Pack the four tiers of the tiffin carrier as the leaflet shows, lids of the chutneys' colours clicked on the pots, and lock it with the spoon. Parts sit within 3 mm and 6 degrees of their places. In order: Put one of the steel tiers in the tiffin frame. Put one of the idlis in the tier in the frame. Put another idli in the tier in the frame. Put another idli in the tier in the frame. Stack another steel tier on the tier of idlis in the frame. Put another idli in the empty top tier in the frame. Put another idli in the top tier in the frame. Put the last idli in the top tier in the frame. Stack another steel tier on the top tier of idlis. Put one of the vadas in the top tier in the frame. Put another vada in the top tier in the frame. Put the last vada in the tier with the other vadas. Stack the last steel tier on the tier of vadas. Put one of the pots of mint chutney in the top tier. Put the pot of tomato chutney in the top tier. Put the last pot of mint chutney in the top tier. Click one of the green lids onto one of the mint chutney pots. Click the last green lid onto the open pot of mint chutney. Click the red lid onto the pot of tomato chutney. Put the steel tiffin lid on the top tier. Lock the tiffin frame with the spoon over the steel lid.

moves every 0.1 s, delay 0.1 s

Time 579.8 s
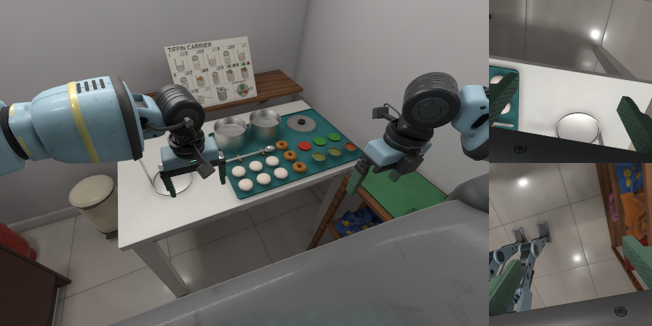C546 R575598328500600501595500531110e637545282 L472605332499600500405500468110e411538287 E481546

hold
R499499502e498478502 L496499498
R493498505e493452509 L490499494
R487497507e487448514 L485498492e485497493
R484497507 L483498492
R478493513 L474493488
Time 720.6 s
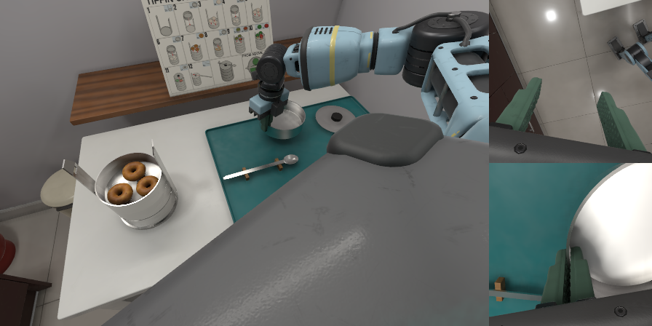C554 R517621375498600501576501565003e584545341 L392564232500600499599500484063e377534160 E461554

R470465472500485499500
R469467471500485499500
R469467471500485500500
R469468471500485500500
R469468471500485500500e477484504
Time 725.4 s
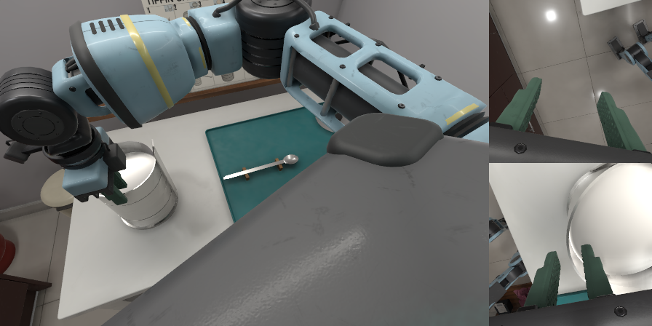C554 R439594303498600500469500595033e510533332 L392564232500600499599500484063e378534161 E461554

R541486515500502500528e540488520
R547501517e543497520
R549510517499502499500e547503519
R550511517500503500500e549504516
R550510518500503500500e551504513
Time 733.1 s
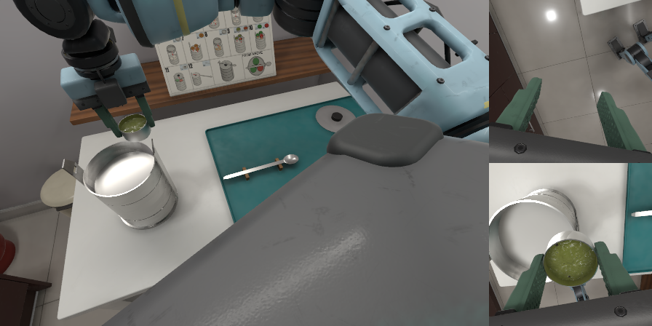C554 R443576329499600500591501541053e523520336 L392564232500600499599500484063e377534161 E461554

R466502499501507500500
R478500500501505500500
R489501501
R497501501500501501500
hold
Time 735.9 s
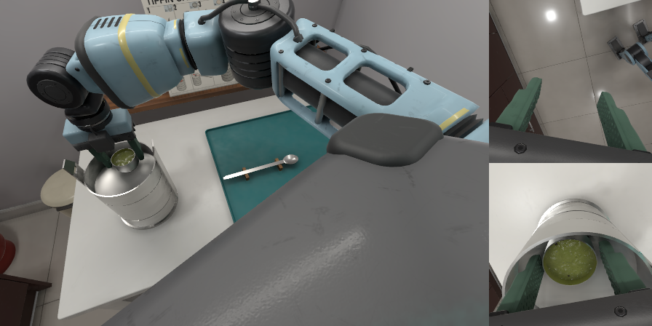C554 R429601329499600501595501531062e506534329 L392564232500600499599500484063e378534160 E461554

R505451500500500500506e506472500
R520455502500498499500
R536467503500495499500
R548484505499493499500
R555497506499492499500e549493523
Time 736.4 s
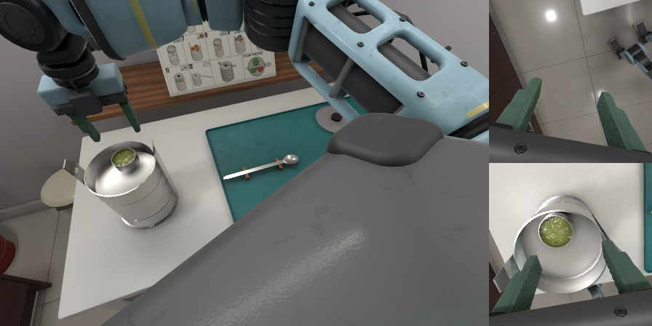C554 R437578330499600501594500534068e515522333 L392564232500600499599500484063e378534161 E461554

R557506506499492498500e553499521
R556509505498492498500e551501517
R556511505498492499500
R556512505499492499500
R556513505499491498500
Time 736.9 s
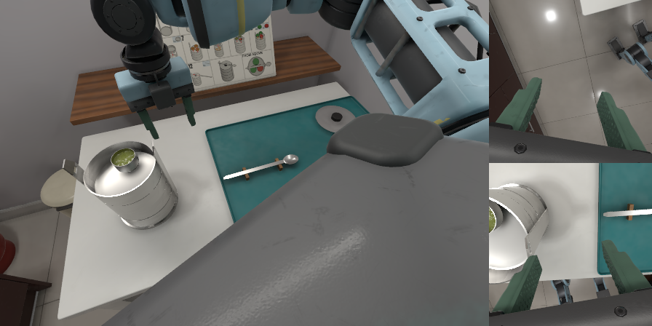C554 R467580332500600500588500548068e543520343 L392564232500600499599500484063e378534161 E461554

R555513505499491498500
R555513506499492498500
R555513505499492498500e553510496
R555513505498492499500e554509492
R555512505498492499500
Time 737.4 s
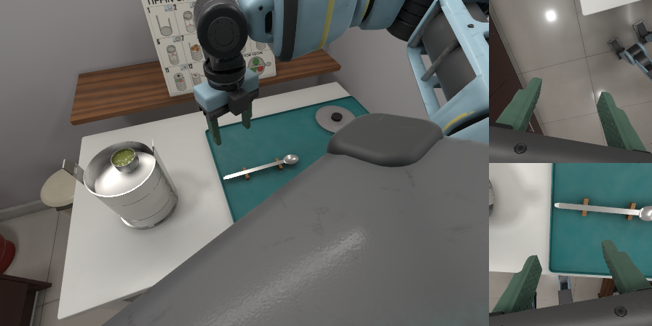C554 R497587335503600499579498561068e571526344 L392564232500600499599500484063e378534160 E461554

R555512505499492498500
R554512506500492499500
R555512506499492499500
R555512505499492498500
R555512505499491498500
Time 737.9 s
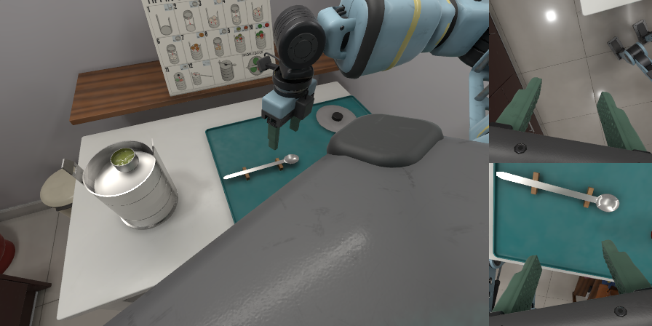C554 R527593337504600498569499572068e601534333 L392563231500600500599500484063e378534160 E461554

R554512505499491499500
R554512506499492499500
R554512506499492498500
R555512506500492498500
R555512505500492499500e527513455
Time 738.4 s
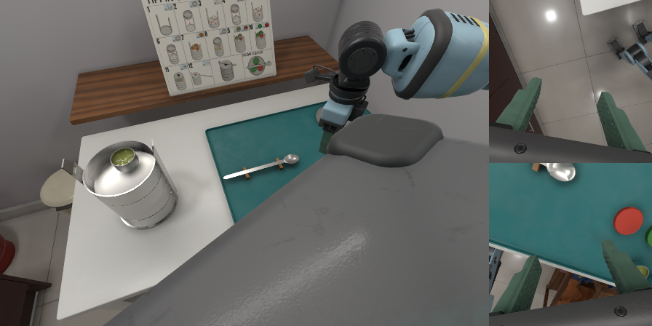C554 R556599340507600497557499582068e623543312 L392563231500600499599500484063e378534160 E461554

R554512505499492499500e522513457
R554512505499492499500e518512459
R554513506499491499500
R555513506499491498500
R555512506500492498500e509502470
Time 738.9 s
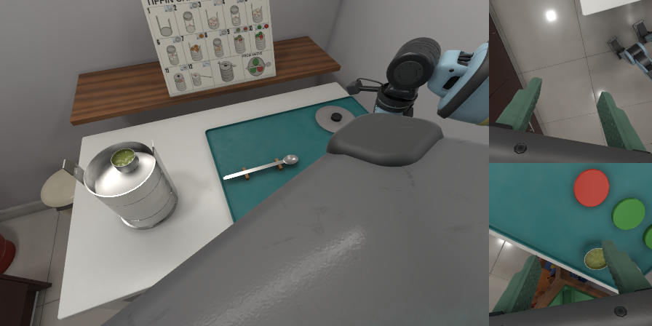C554 R585607343509600497544499590068e635550290 L392564232500600499599500484063e377534161 E461554

R554512505500492499500e507503472
R555512506500492499500e505502477
R554512506500491499500e503500483
R549516505499492499500e502500489
R542520505499493499500e501501494
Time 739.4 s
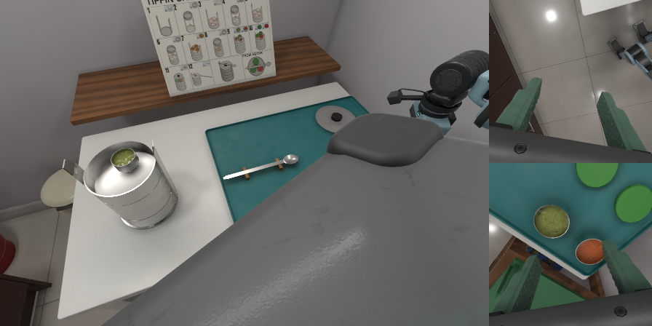C554 R615613346511599498529499596068e638550276 L392564232500600500599500484063e378534161 E461554

R527520503500495499500e500502499
R512517501500496499500
R502510501
hold
R500500500
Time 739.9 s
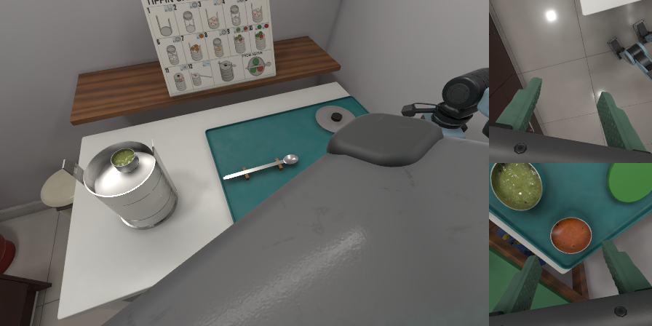C554 R628622347512599497520500598068e638551275 L392564232500600499599500484063e378534161 E461554

hold
hold
hold
R499509501
R499519501
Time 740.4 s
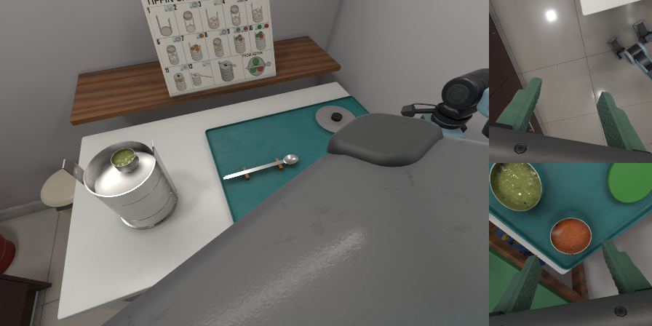C554 R628623347513599498521500598068e638551275 L392564232500600499599500484063e378534161 E461554

R499526501e498506506 Le500500499
R499526501e498506505
R500521501e498506505
R500514501
R500507500
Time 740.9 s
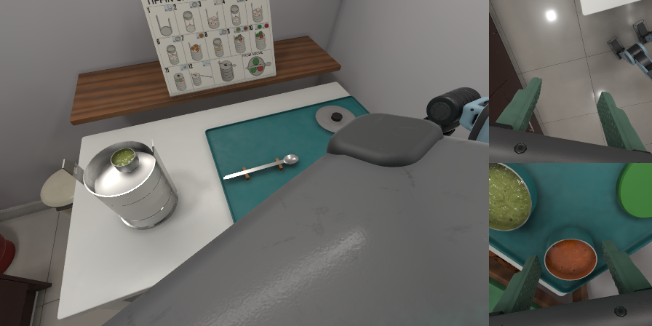C554 R628635347513599497521500598068e637553278 L392564232500600499599500484063e378534160 E461554

hold
hold
R500500500501500500482
hold
R500500500500500500500
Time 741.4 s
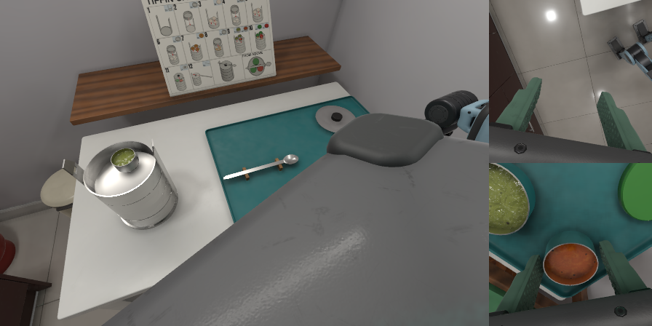C554 R628636347513599498521499598055e637553278 L392564232500600499599500484063e378534160 E461554

hold
hold
hold
R498486500
R494472499
R480466497e503495495
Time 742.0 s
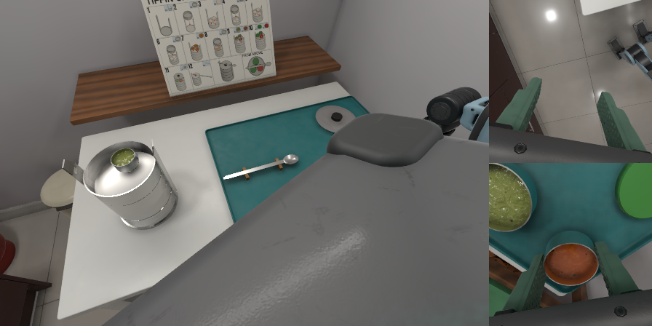C554 R627632347512599498520499598053e637553278 L392564232500600499599500484063e377534160 E461554

R465468496e501498500
R454474495e500498508
R449480494e498498515
R447483493e496498520
R446484493e494498524
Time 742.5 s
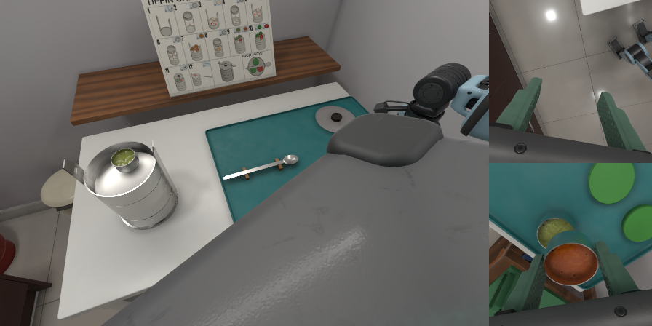C554 R606618345513599498521499598053e637551279 L392564232500600499599500484063e378534160 E461554

R446483494e491497530
R446484494e489495534
R446484494e486494537
R447483493e482492540
R447483493e479489542
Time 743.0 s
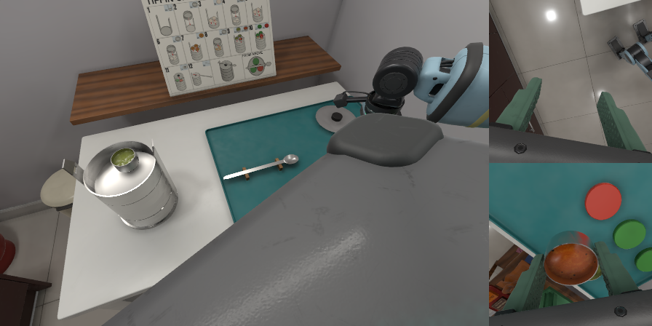C554 R576609342513599498521499598053e633549295 L392564232500600499599500484063e378534161 E461554

R447484493e474488544
R447483492
R447483491
R447483492
R447484491e456480540
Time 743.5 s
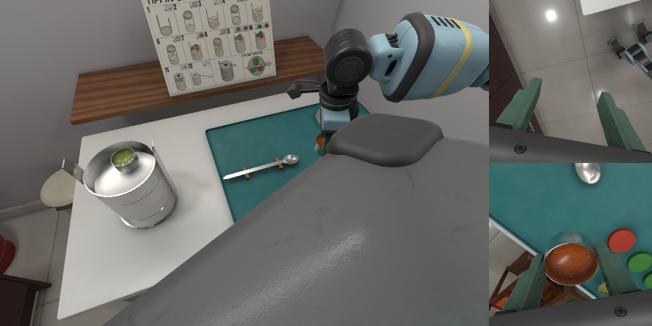C554 R548599337512599498521499598053e618541319 L392564232500600499599500484063e378534161 E461554

R447484491e451477536
R448483490
R448483489
R447483489
R447484489
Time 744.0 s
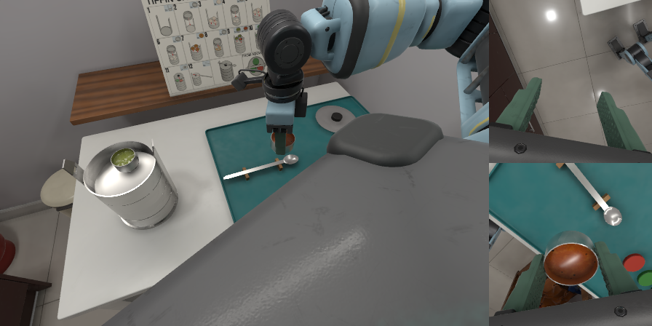C554 R519591332512599498521500598053e592530338 L392564232500600499599500484063e378534161 E461554

R448484489e444483513
R448483489500500500500e444482507
R447483489e444483503
R447484488e446488500
R447485488e448489496
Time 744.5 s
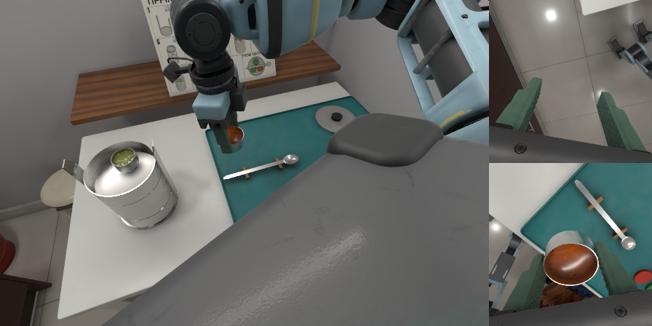C554 R490582326513599497521500598053e561521344 L392564232500600499599500484063e378534161 E461554

R447488489e446491492
R446490490e447494489
R445494490e448497486
R446497490
R448498491
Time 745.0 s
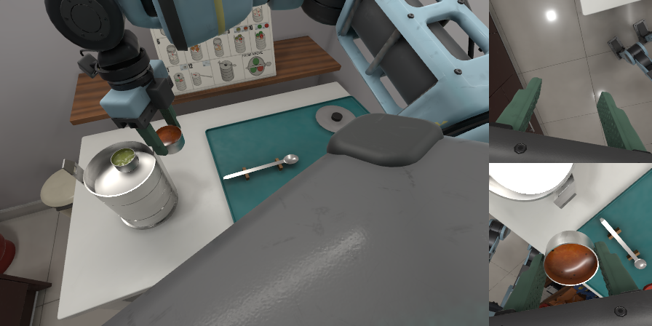C554 R461577321513599497521500598053e532517339 L392564232500600499599500484063e378534161 E461554

R452500492
R464501494
R477501497
R490500500
hold
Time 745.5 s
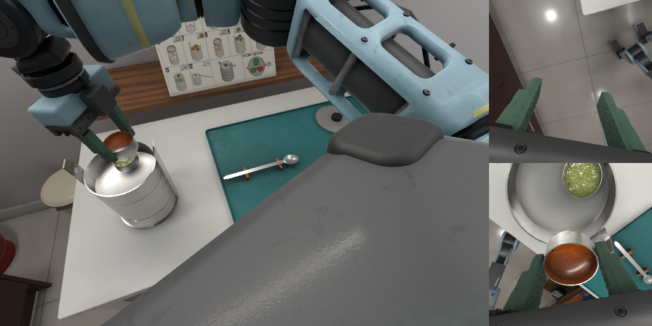C554 R442577317513599497521500598053e512520330 L392564232500600499599500484063e378534161 E461554

hold
R500500500
R500502500
R500514500e500504501
R500529500e499511502
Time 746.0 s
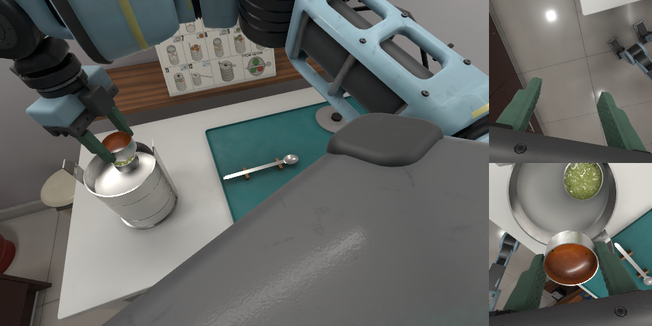C554 R441577318512599497521500598053e511520330 L392564232500600499599500484063e378534161 E461554

R500542500e498519503
R500546501e497523503
R501541500e499521503
R500528499
R500517500
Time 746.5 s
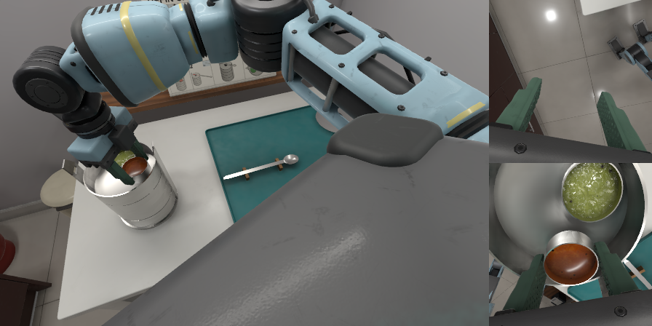C554 R442598318512599497521500598053e510529331 L392564232500600499599500484063e378534160 E461554

R500511500
R500506500
R500503500500500500510
R500501500500500500509
R500500500
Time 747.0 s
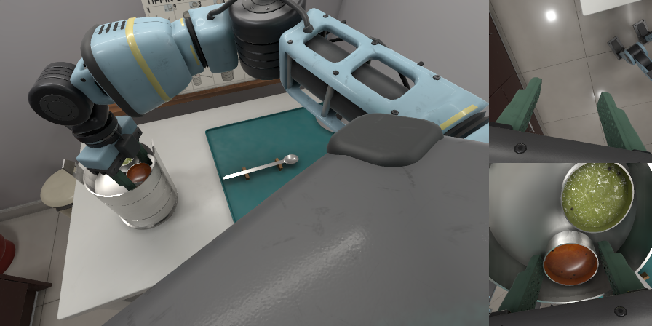C554 R441603318512599497521500598063e509533331 L392564232500600499599500484063e378534160 E461554

hold
hold
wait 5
R500486500
R500470500
R500456500e503475498
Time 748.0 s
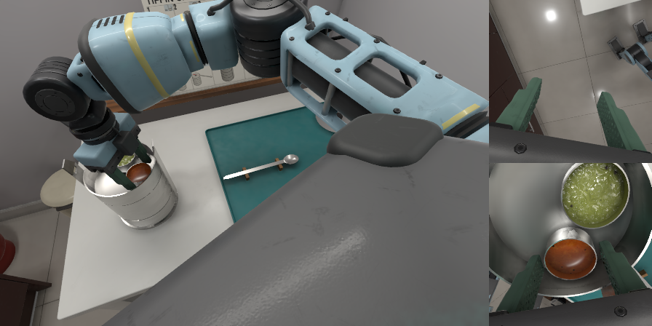C554 R441598318512599497521500598062e509532331 L392564232500600499599500484063e378534160 E461554

R503450500500500500506e505472498
R513452503500498500500e517473504
R527463506499497501500
R540483509499494501500
R549501510499492502500
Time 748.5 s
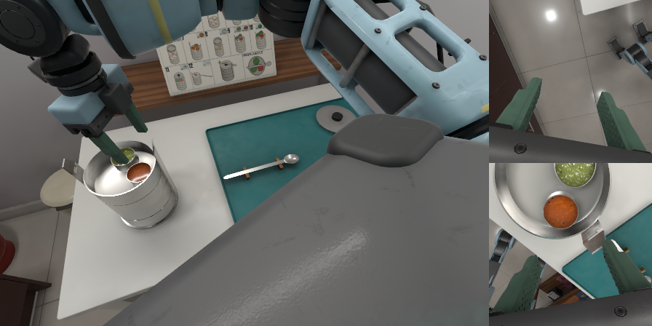C554 R450575319511599497517501598068e517519333 L392564231500600500599500484063e378534161 E461554

R553513511499491502500e552504521
R553514511499490502500e553505517
R552514511499490502500e556508514
R552515511499491502500e556510510
R552514511499491502500
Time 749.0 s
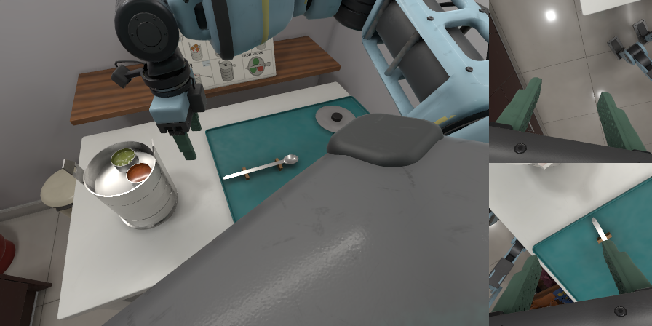C554 R475582324507600498501502600068e545521343 L392564232500600499599500484063e378534160 E461554

R553513511499490502500
R553514511498490502500
R552514511499491502500
R552514510499491501500
R552514510499491502500
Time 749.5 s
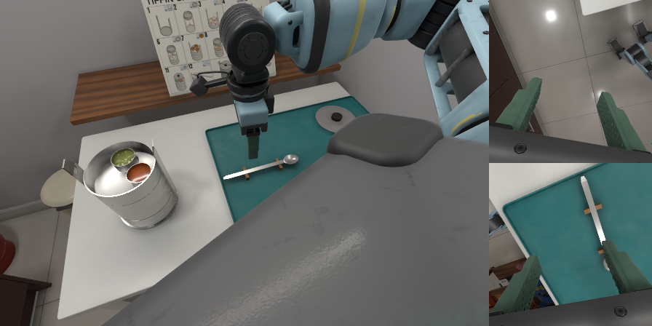C554 R506590330502600497482503598068e578529343 L392564232500600499599500484063e378534160 E461554

R553514510499491502500
R553513509499491502500
R552513508499490502500
R552514508499490502500
R552514508499491502500
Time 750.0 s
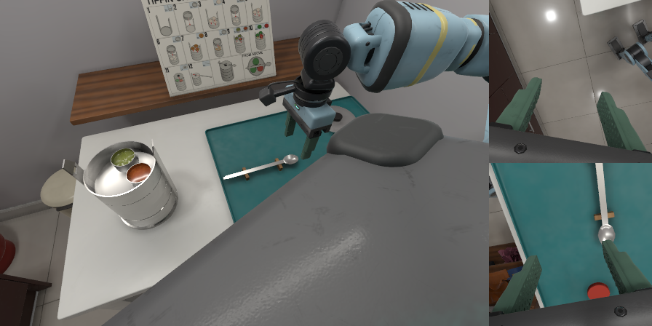C554 R532597335499600496466503594068e608538328 L392564232500600499599500484063e378534160 E461554

R553513507499491502500e541514453
R553513506499490502500e535516452
R552514505499490502500
R553514505500490502500
R554514504500490502500
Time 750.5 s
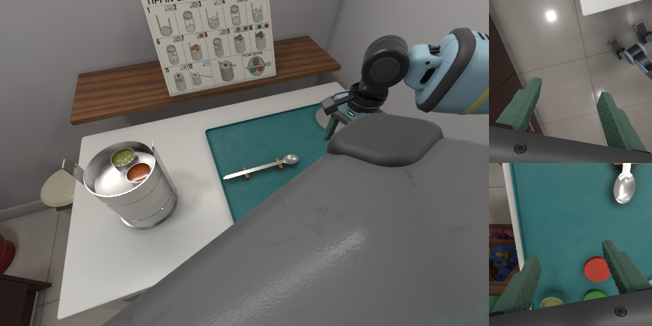C554 R563605338495600494448503586068e629546303 L392564232500600500599500484063e378534160 E461554

R553513504499491502500e517507459
R553513503499491502500e512508463
R553514503499490502500e509506467
R552515503500490502500e506504473
R548518503500491502500
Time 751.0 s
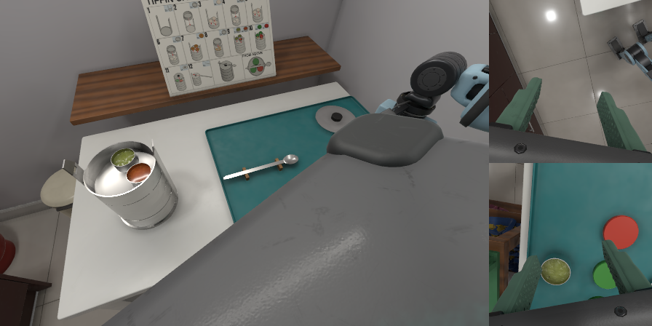C554 R592612340492599491434501575068e637550281 L392564232500600499599500484063e378534160 E461554

R541520502500492502500
R527520501499494501500
R512517500499496501500
R503510500
hold
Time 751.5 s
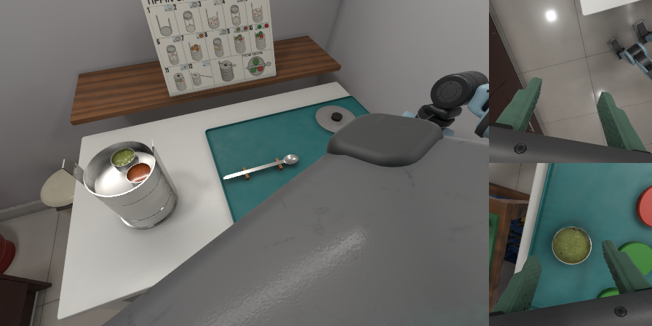C554 R607622340490599489426500567068e638550276 L392564232500600499599500484063e378534160 E461554

hold
hold
R500509501e500505500
R500520501e500505503
R500526500e497505506
R499526500e498504506
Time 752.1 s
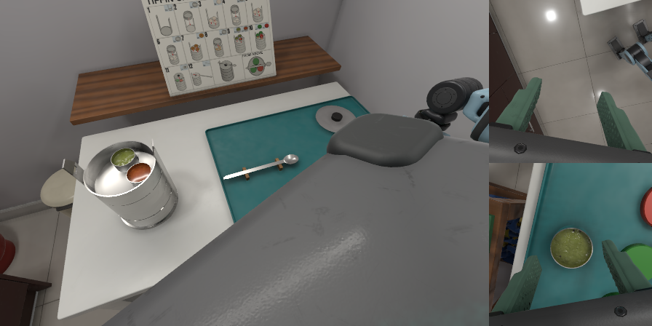C554 R607626340490599489426500567068e638551276 L392564232500600499599500484063e378534161 E461554

R500521500e498504506
R500514500e499504502
R500507500e500501500
hold
hold
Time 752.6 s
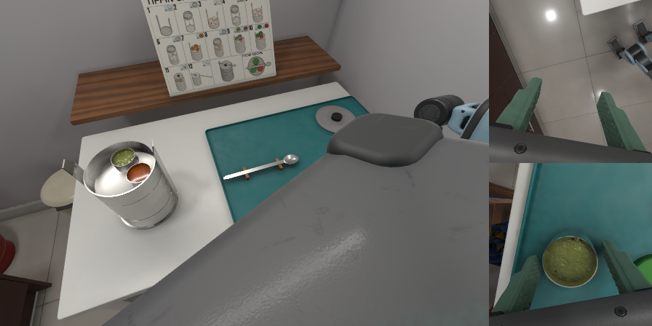C554 R607636340490599489426500567068e637553279 L392564232500600499599500484063e378534160 E461554

R500500500500500500482
hold
hold
hold
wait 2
R499486500
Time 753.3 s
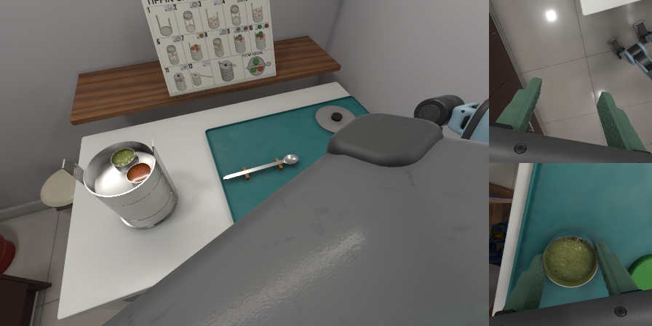C554 R607636341490599489426500567053e637553279 L392564232500600499599500484063e378534160 E461554

R495472500
R481466499e501497498
R466467498
R455472497
R450478496e496496520
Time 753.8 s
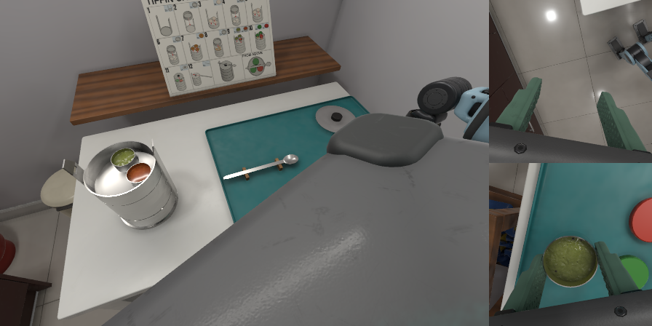C554 R599623340490599490426499567053e637551278 L392564232500600499599500484063e377534161 E461554

R448481497e493499526
R448482497e491498530
R448482496500499500500e488497534
R448482496
R448482495
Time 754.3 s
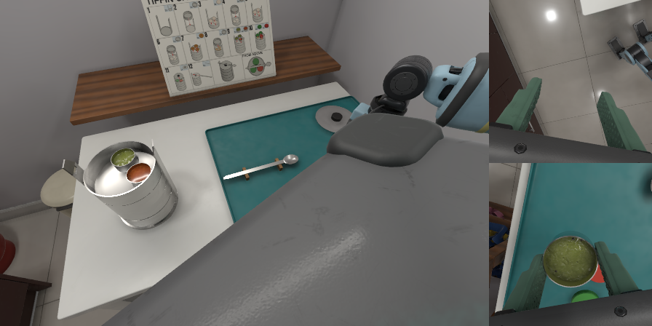C554 R572612338490599490425500567053e634549293 L392564232500600499599500484063e378534161 E461554

R448481495
R449481494
R449482492
R448482492
R448481491
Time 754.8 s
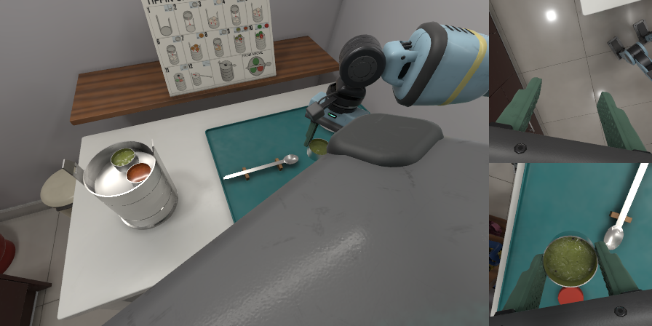C554 R544602335491599489425500566053e621543315 L392564232500600499599500484063e378534160 E461554

R449481490e459481537
R449481490e455477534
R450481490
R450482488
R449482487
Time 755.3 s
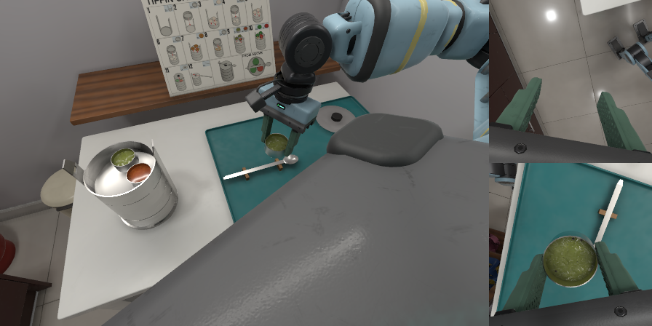C554 R516592330490599489425500566053e598532335 L392564232500600499599500484063e378534161 E461554

R449482487
R450481487e447481512
R450481487e447479507
R449482487
R448486487
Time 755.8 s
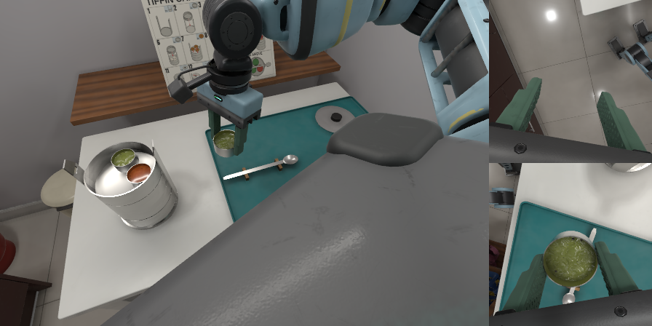C554 R488582324490599489425500566053e569522343 L392564232500600499599500484063e378534160 E461554

R447487488
R447492489e446493494
R446495490e447493490
R445498491e448496487
R446500491
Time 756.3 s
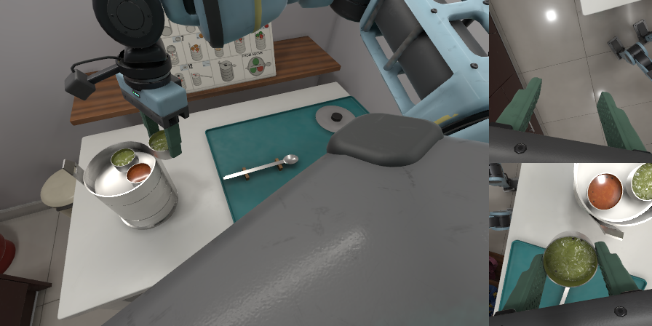C554 R463576318490599489425500566053e540517341 L392564232500600499599500484063e378534161 E461554

R446500492
R448500492
R453500493
R465500495e469502481
R478500497
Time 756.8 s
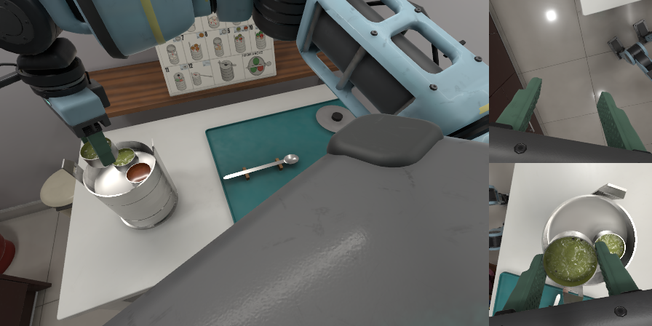C554 R432576313490599488425501566053e513519331 L392564231500600499599500484063e378534160 E461554

R490500500
hold
hold
hold
hold
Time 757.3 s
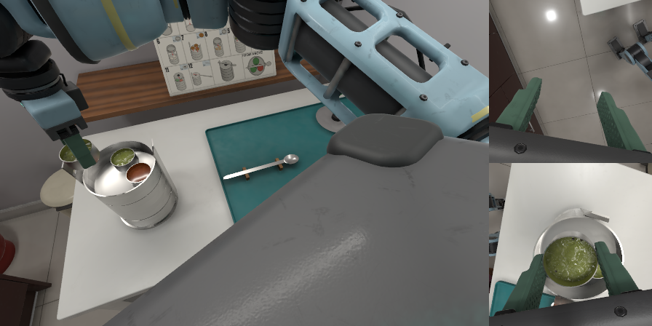C554 R426576312490599489425500566053e508520328 L392564231500600499599500484063e378534160 E461554

hold
R500514500
R500530500
R500543500
R500546501e497520502
R500540500
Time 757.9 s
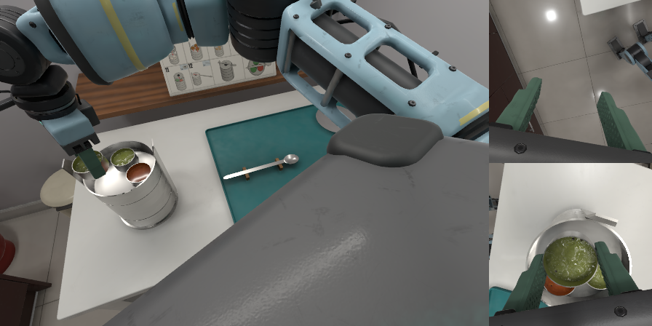C554 R426587312490599489425500566053e507526329 L392564231500600499599500484063e378534160 E461554

R500528499
R501519500
R500511500
R500505500
R500502500500501500510
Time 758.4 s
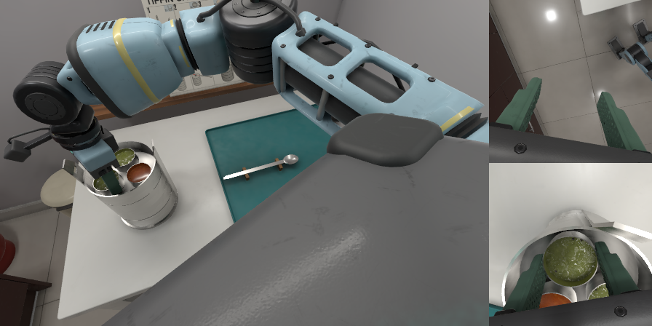C554 R426602312490599489425500566053e506533329 L392564232500600499599500484063e378534160 E461554

R500501500500501500509
hold
hold
hold
hold
R500485500
